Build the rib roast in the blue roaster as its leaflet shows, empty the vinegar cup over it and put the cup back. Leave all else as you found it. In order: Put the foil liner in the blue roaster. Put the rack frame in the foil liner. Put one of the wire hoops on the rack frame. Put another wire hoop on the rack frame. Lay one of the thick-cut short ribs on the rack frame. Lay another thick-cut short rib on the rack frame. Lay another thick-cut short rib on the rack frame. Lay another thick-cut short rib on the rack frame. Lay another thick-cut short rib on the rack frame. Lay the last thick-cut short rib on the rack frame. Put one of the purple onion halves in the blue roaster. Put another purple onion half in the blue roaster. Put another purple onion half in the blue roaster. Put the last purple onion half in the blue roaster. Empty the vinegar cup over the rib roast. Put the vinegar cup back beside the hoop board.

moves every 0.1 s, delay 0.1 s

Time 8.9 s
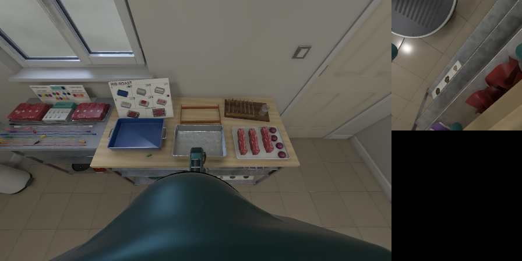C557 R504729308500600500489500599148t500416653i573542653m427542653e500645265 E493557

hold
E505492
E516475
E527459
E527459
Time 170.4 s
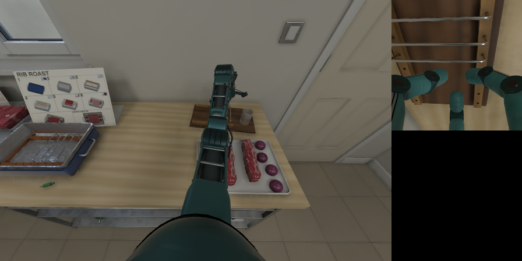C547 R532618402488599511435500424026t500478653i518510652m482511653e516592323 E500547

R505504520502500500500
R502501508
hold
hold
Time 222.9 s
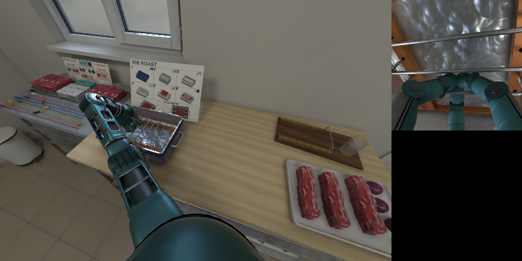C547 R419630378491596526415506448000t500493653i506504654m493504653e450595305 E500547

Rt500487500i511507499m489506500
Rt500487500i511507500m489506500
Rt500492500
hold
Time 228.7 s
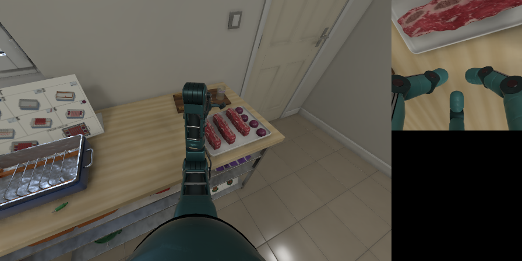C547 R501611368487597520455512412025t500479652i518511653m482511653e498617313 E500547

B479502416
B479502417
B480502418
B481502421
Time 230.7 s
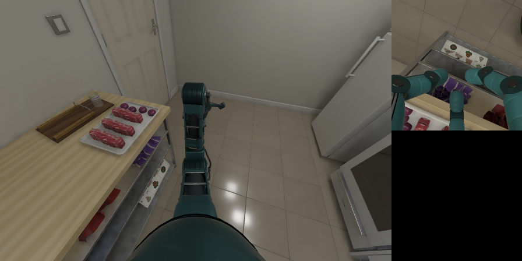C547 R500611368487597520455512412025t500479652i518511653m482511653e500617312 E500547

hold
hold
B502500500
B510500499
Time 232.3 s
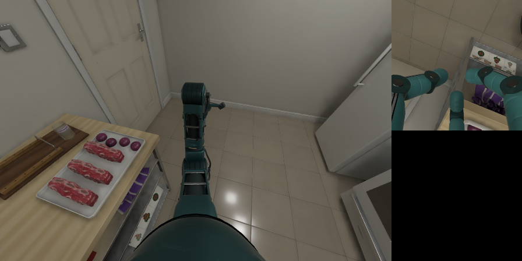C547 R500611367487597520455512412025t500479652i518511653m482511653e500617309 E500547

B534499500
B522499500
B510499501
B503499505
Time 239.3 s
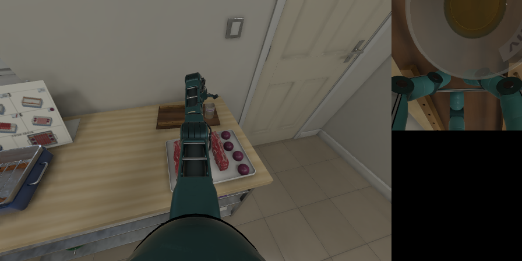C547 R500630414485598514444504417017t500483652i515508653m485508653e500587326 E500547

Rt500505500i495497499m505497499
Rt500505500i495497500m505497500
Rt500505500i496498500m504498500
Rt500505500i496498500m504498500
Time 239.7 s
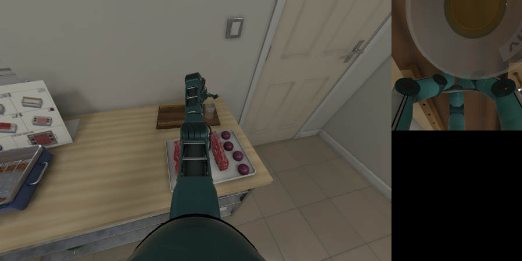C547 R500630414485598514444504417005t500489652i509505653m491505652e500587326 E500547

Rt500505500i495497500m505497500
Rt500502500i499499500m501499500
R500499500t500504498i494497497m506497497
R499496500t500505497i493496496m506496496
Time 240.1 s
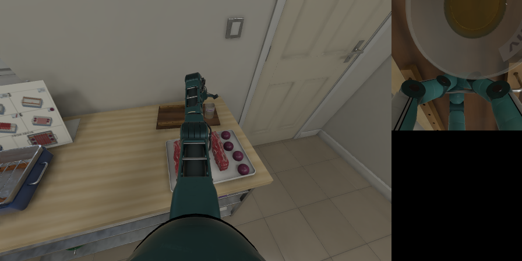C547 R500630414485598514444504417000t500492653i508504654m493504653e500587326 E500547

R497493500
R495493500t500506497i492495496m507496496
R494494499t500507497i491495495m509495495
R494493499
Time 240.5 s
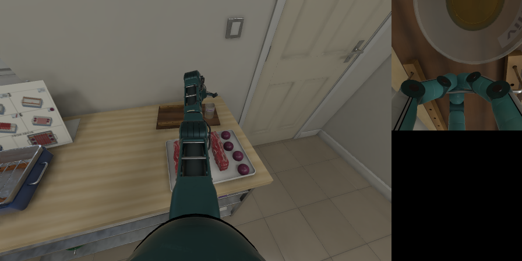C547 R499627414485598515444504417000t500493652i507504653m493504653e499586327 E500547

R496488500
R499479500
R500479499
R500488500
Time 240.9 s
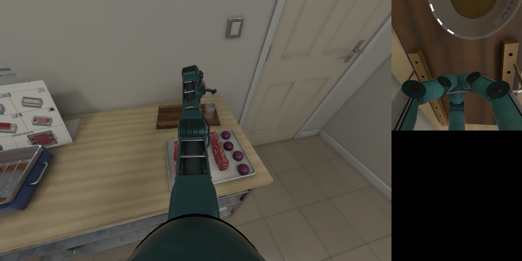C547 R497621414485598515444504417000t500493653i507504653m494504653e498583327 E500547

Rt500505497i492496495m507496496
Rt500504498i494497497m505497497
hold
R500498500
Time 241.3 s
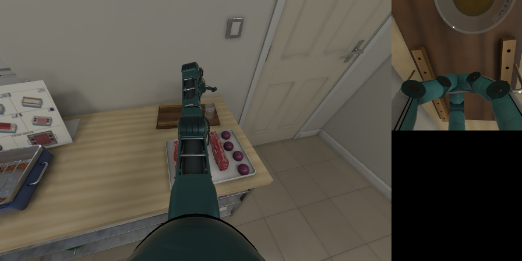C547 R497619414485598514444504417000t500493653i507504653m494504653e498582327 E500547

R500493500e500492500
R500486499e500486501
R500480499e500479500
R500475499e500476501
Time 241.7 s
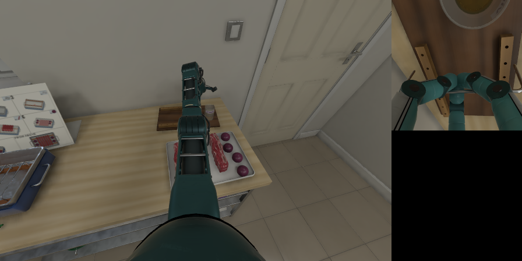C547 R497619414485598514444504417000t500493653i507504653m494504653e498582327 E500547

R500471500e500473501
R500473500e500474501
R500476500e500475500
R500477500e500476500
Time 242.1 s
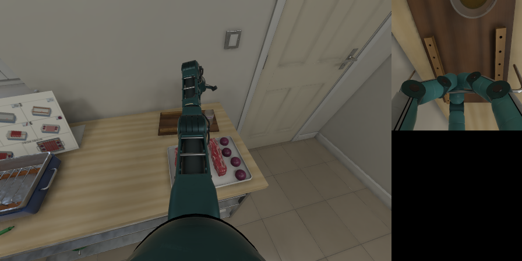C547 R497618414485598514444503417000t500493653i507504653m494504653e498582328 E500547

R500477500e500477500
R500477500e500477500
R500478500e500477500
R500479500e500477500
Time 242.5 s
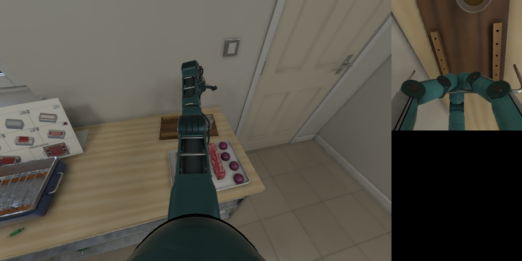C547 R497618414485598514444504417000t500493653i507504653m494504653e498582328 E500547

R500482500e500479500
R500488500t500505498e500485499
Ri493496496m506496497e500494500
R500499500
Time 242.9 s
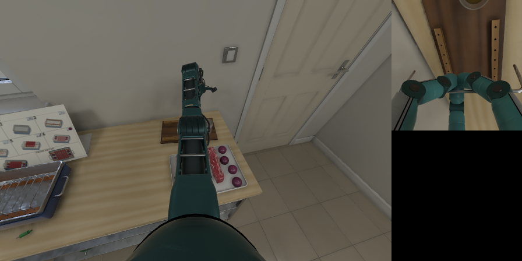C547 R497620414485598514444503417000t500493653i507504653m494504653e498582328 E500547

R500499500
hold
hold
R485502493499501501500
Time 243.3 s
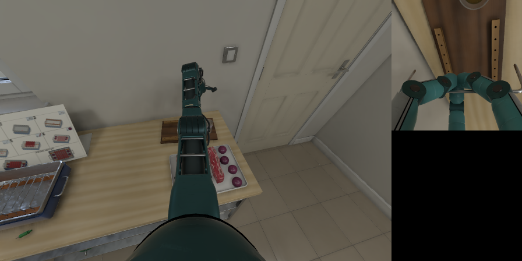C547 R497619414485598514444504417000t500493653i507504653m494504653e498582327 E500547

R468506486498502501500
R456509481497503501500m507496496
R452509479497503501500
R450509477497503501500
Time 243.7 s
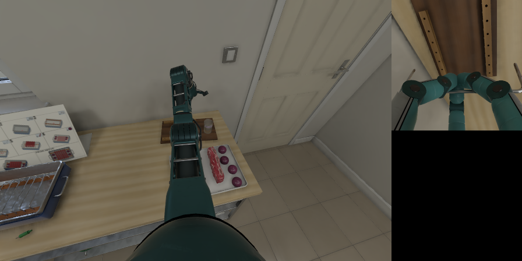C547 R486622409484598513441501419000t500493653i507504653m494504653e492588326 E500547

R451509476497504502500t500506497i492495496
R451509476497504501500
R452509476498504501500
R451509476498505500500
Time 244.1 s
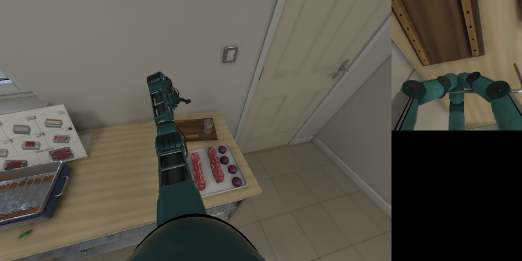C547 R462626398483598510437497423000t500493653i507504653m494504653e479595321 E500547

R451510475498505500500
R451509475499504500500
R452509474500505500500
R452510473501505500500
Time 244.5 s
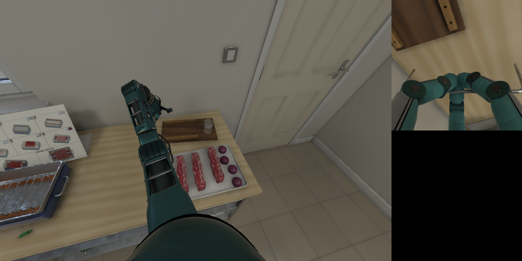C547 R441630387483598510431495428000t500493653i507504653m494504653e467598315 E500547

R452510473501505500500
R453509473501505500500
R455509474501505500500
R462508478502505500500
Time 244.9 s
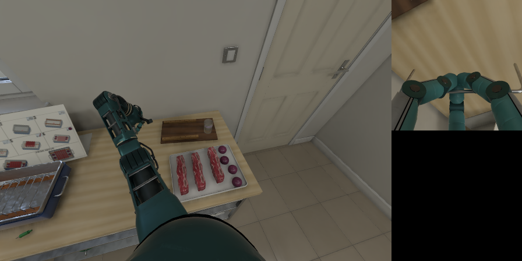C547 R421635375485598513426497433000t500493653i507504653m494504653e455600307 E500547

R472505483502504500500
R485503491
R495501497
hold
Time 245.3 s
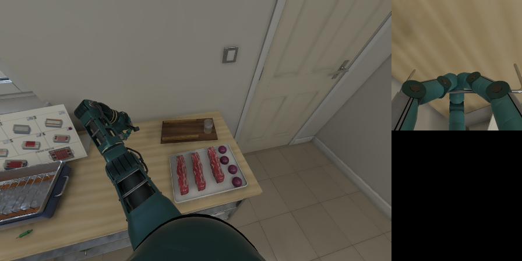C547 R411637370485598516423499437000t500493653i507504653m494504653e448598302 E500547

hold
R501500501 B500500502
B498500507
B497500514
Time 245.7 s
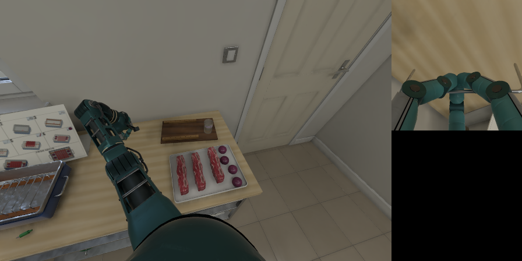C547 R411637370485598515423498437000t500493653i507504653m494504653e448598302 E500547

R500499499 B495500521
R500499498 B493500527
B491500534
B490500541
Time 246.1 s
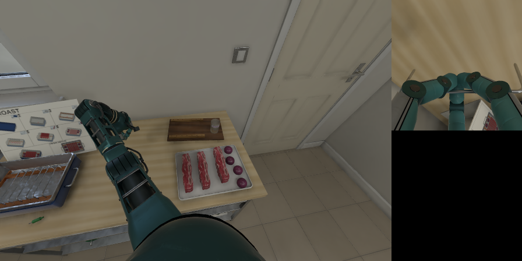C547 R411637369485598515423498437000t500493653i507504653m494504653e449598303 E500547

R499499499 B489500547
B487499553
B486499558
B485499562
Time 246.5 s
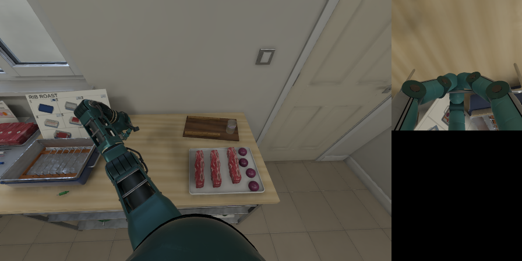C547 R410637369485598515423498437000t500493653i507504653m494504653e450598304 E500547

B484499567
R500500500 B482499571
B481499576
B481499579
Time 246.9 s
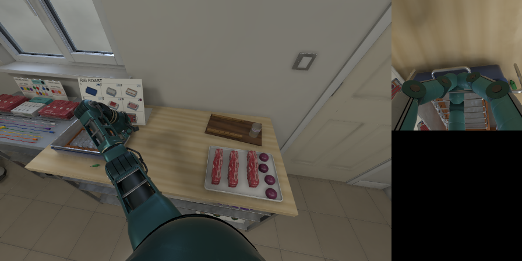C547 R410637369485598515423498437000t500493653i507504653m494504653e450598304 E500547

R499499498 B481498581
B480498583
B479498584
B479498584
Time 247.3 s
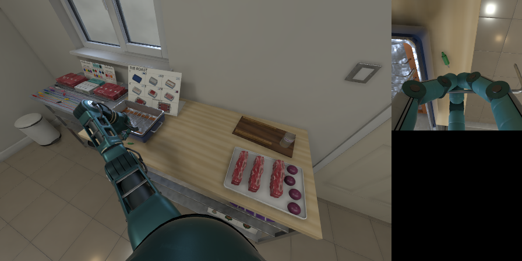C547 R410637369485598515423498437000t500493653i507504653m494504653e450598304 E500547

B479498585
B479498584
B480498583
B480498582
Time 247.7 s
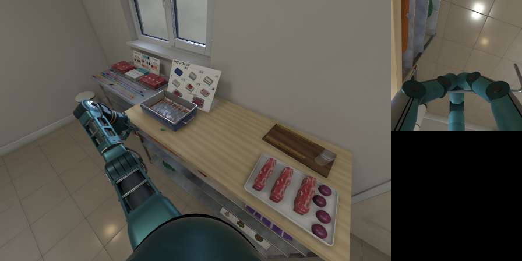C547 R410637369485598515423498437000t500493653i507504653m494504653e450598305 E500547

B480498580
B481498577
R501499500 B482498574
B483498570
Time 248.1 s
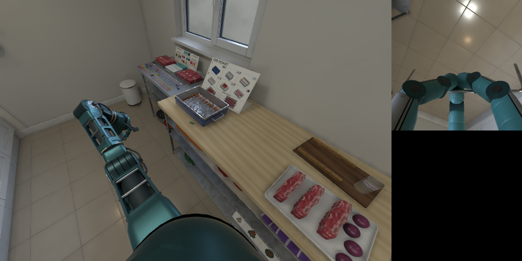C547 R410637369485598515423498437000t500493653i507504653m494504653e450598305 E500547

B484498566
B485499561
R501500500 B486499555
B488499551
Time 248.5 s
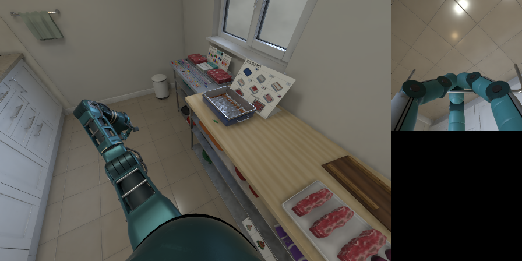C547 R410637369485598515423498437000t500493653i507504653m494504653e449598304 E500547

R501500501 B490499546
R501500501 B491499540
B492499533
R501500500 B494499526
